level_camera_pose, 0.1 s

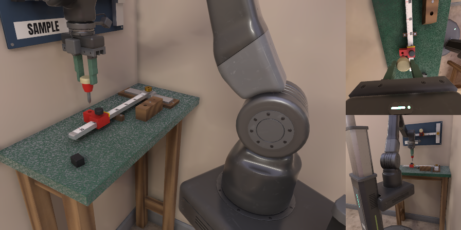R -231 241 683, 0 100 0, 89 -1 -46, 37. Base. Camera 1241, 2 45 89, 100 -5 0
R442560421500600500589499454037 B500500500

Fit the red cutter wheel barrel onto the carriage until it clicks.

R441564421500600500589500454027
